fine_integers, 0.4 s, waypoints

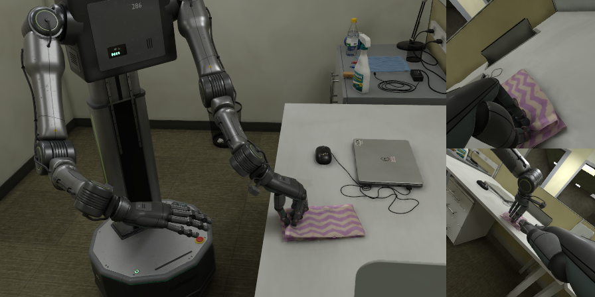R 721 -216 831, 11 24 -96, 40 88 26, 32, tips 66 123 89, 31 166 121, 5 179 124, -20 166 123, -44 137 112. L 818 144 775, 4 6 -100, -57 -82 -7, 3, tips 18 -41 149, 25 -60 149, 5 -63 150, -15 -60 145, -33 -67 130. Camera 1621 -595 1639, -74 47 -49, 57 82 -6
72117,-21603,83085,6563,29883,4010,3151,6594,12342,8890,3103,16612,12071,534,17935,12446,-2012,16578,12251,-4362,13711,11180,81800,14411,77521,-29300,9251,-322,274,1767,-4113,14881,2538,-6010,14945,464,-6326,14972,-1458,-5998,14461,-3306,-6661,13042

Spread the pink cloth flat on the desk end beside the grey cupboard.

72133,-21601,83081,6562,29885,4013,3141,6623,12337,8876,3100,16667,12026,531,17920,12462,-1978,16588,12237,-4357,13783,11107,81962,14699,77448,-29308,9252,-323,0,1858,-5615,14503,2455,-5355,14757,451,-5765,14761,-1456,-5757,14450,-3297,-5969,12946
